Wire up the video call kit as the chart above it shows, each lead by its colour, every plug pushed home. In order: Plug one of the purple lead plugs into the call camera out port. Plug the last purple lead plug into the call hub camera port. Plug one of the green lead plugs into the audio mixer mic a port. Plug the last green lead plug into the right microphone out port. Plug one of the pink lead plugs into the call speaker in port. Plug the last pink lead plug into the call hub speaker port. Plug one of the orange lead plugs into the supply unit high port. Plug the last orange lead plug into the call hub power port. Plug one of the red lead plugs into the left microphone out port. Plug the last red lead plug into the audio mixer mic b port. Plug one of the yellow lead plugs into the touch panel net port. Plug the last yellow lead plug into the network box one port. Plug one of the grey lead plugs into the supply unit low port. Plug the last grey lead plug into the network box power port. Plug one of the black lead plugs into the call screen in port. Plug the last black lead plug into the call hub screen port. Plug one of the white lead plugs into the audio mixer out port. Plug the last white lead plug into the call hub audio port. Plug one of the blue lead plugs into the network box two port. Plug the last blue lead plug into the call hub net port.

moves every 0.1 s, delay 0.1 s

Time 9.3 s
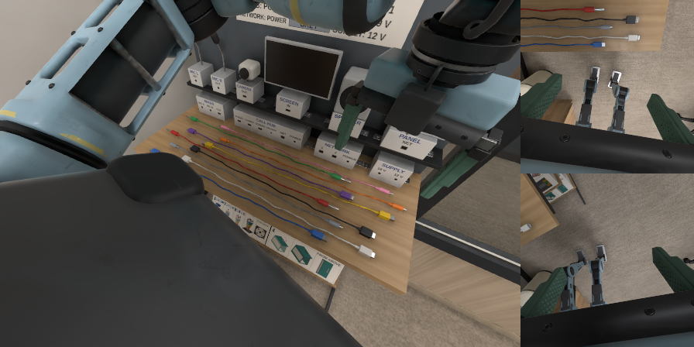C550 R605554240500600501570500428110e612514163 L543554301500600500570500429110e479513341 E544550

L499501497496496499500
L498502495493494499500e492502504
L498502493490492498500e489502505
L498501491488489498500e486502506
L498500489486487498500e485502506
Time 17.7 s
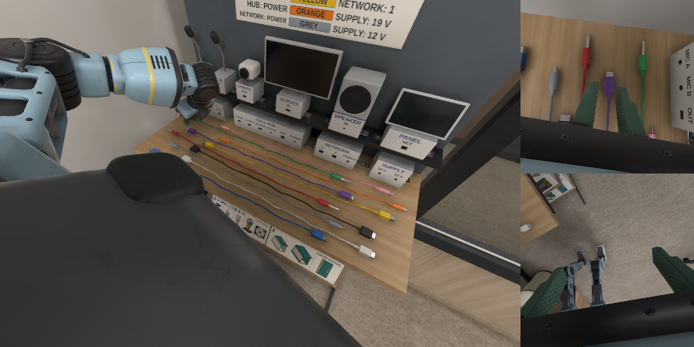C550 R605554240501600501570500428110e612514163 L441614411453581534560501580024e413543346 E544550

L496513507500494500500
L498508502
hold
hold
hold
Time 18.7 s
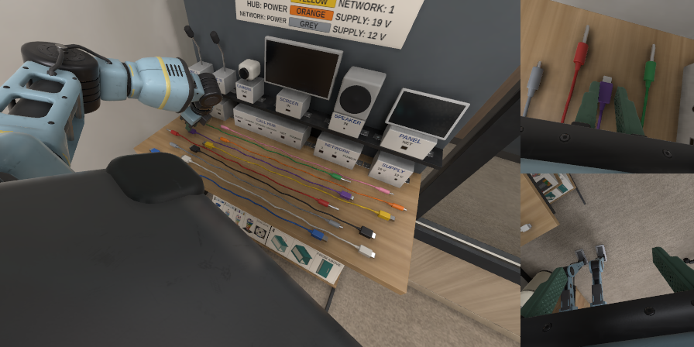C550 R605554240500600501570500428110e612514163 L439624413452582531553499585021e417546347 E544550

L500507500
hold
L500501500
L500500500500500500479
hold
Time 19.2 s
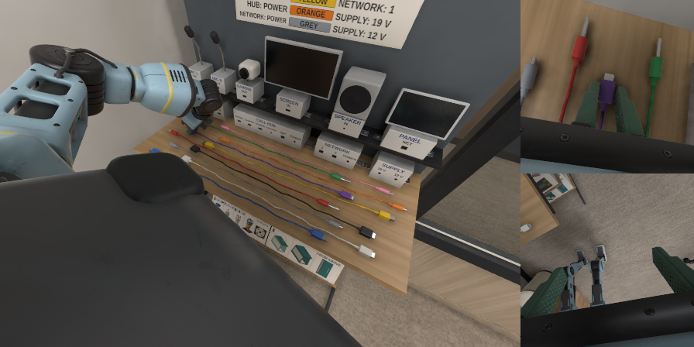C550 R605554240500600501570500428110e612514163 L439627414452582532554499584020e417547348 E544550

hold
hold
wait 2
L501490500
L503480500500502500500
L508474499500509500500
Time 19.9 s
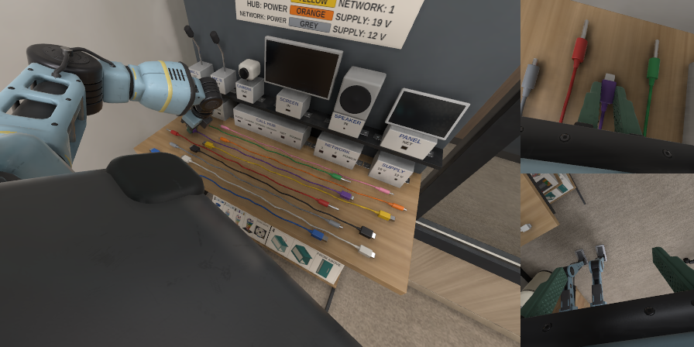C550 R605554240500600501570500428110e612514163 L440621413453582533556499583017e416546347 E544550

L514475498500515499500e487491495
L517480497499518500500e489491495
L518485498499519500500
L518488498500519500500
L518489497500518499500
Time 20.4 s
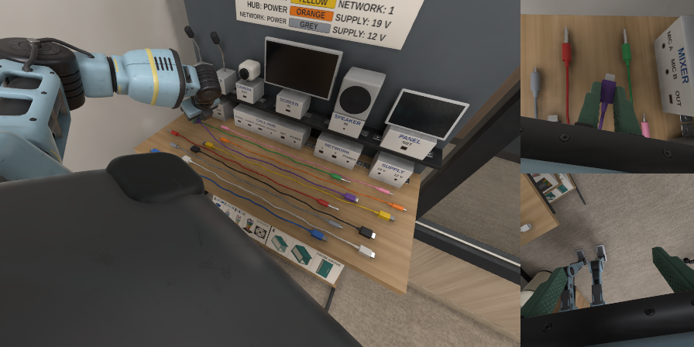C550 R605554240500600501570500428110e612514163 L449613412465582545579499562017e409543344 E544550

L518490497500518500500
L518490498500518500500
L518490498499519500500
L517490497499519499500
L517490497500518499500
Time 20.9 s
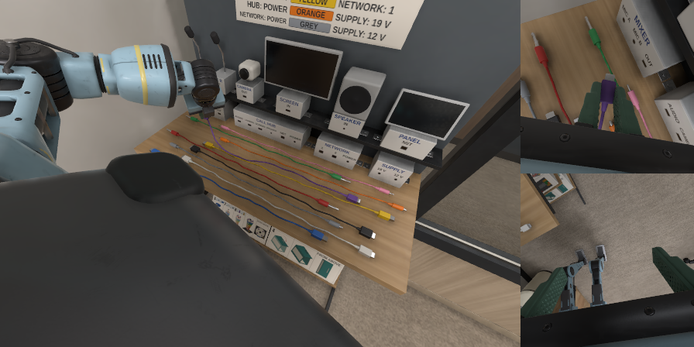C550 R605554240500600501570500428110e612514163 L458607410483583554595499531017e405542341 E544550

L518490497500518500500
L518490497499519500500
L518490498499519500500
L518490498500518499500
L518491498500518500500
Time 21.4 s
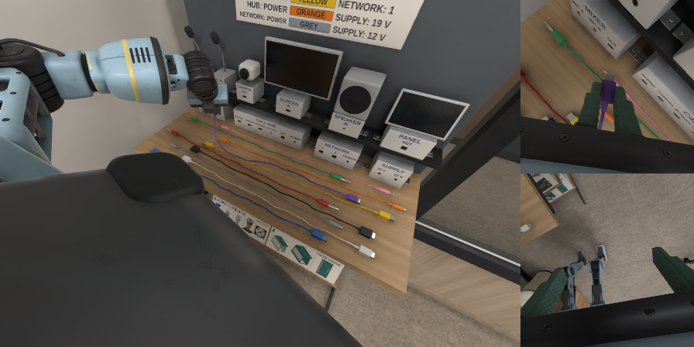C550 R605554240500600501570500428110e612514163 L468602409502583556600499497017e402542340 E544550

L518490498499519500500
L519490499499519500500
L519491499500518500500
L520491500500518500500
L521493503500518499500
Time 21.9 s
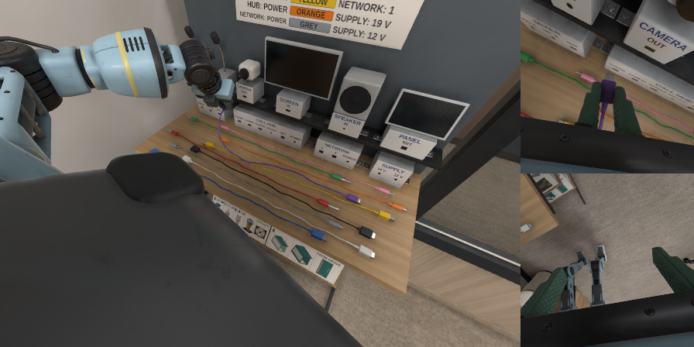C550 R605554240500600501570500428110e612514164 L479596408522583551592500460017e402542340 E544550

L521496506499516499500
Re500501500 L517500508499511500500e512494507
L511503509500506500500
L506502506501503500500
hold
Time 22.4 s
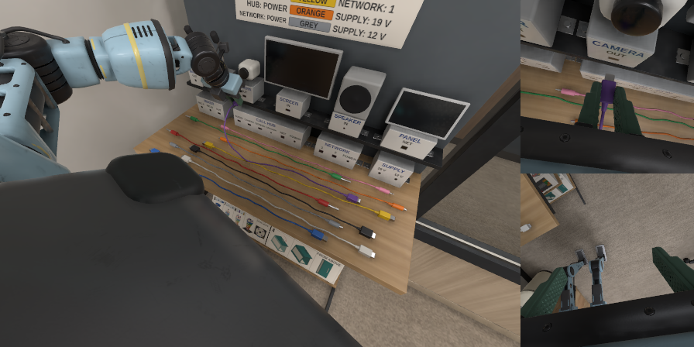C550 R605554240500600501570500428110e612514163 L486596411530583547585499447017e407540343 E544550

hold
hold
L502499505
L504497509501500501500
L504497509
L503499507
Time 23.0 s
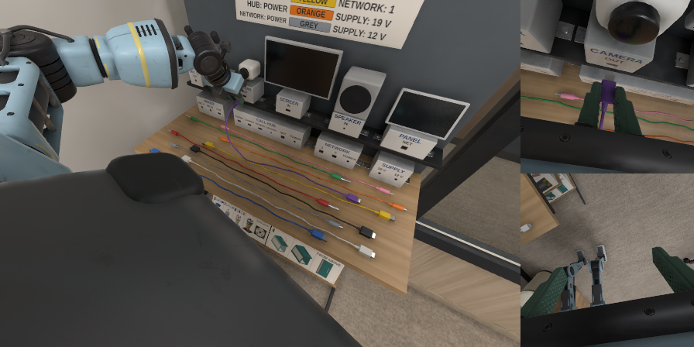C550 R605554240500600501570500428110e612514163 L487595414529583547585500447017e409539344 E544550

L504500507
L505500507
hold
L502500503
hold
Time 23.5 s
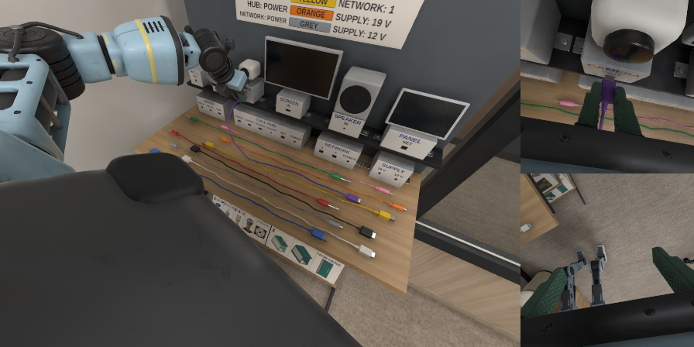C550 R605554240501600501570500428110e612514164 L488595416529583547585500447017e412539345 E544550

L501500503501500499500
hold
hold
L503500506
L506500509502500499500
L507500512503500499500
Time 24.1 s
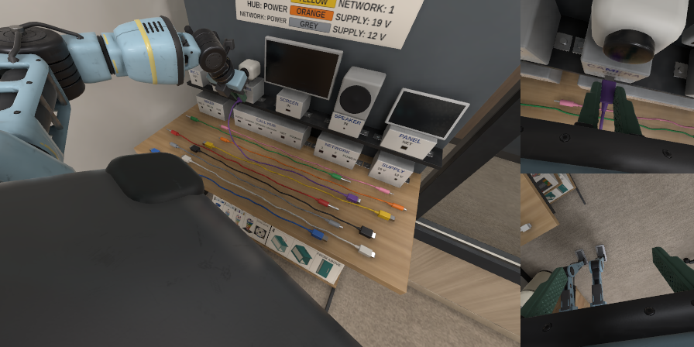C549 R605554240501600501570500428110e612514164 L489595417529583547585500447017e413539346 E544550

L507500513504500498500
L506500510
hold
hold
L502500504501500499500
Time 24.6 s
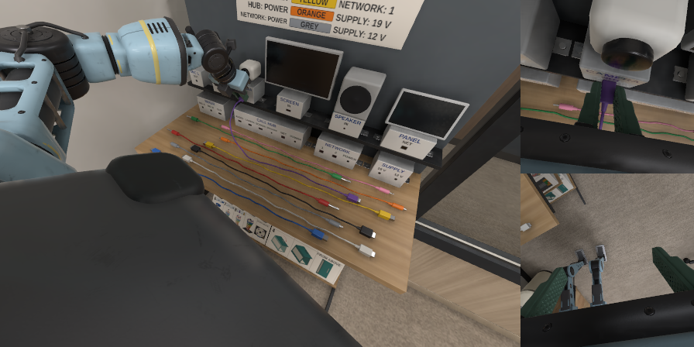C549 R605554240501600501570500428110e612514164 L490595418530582548585500447017e413539346 E544550

L499500499500500500500
L499500498
L499500498
hold
hold
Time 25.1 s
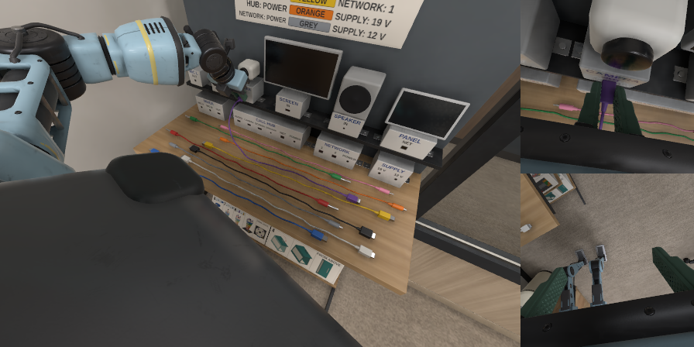C550 R605554240500600501570500428110e612514163 L489595417530582549585500447017e412539345 E544550

L499500498499500500510
L499500498499500500507
hold
hold
L500499499
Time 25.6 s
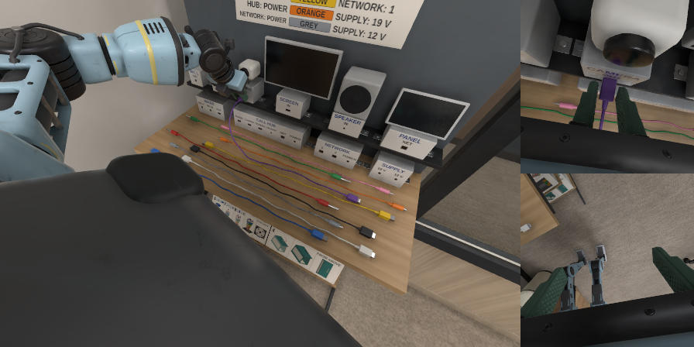C550 R605554240500600501570500428110e612514163 L489595417530583548585500447024e411539345 E544550

L498493494
L496486486501501500500
L500483470501506500500
L507485456500512500500
L518494453500517500500
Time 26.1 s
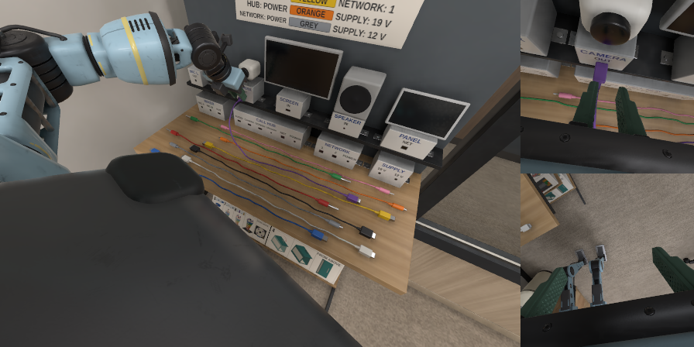C550 R605554240500600501570500428110e612514163 L489589405534582546580500440024e404540341 E544550

L527504457500519500500
L534512464499520500500e507498506
L538516469499520500500e515495510
L541517473500520500500e521495512
L541517474500520499500e524497513
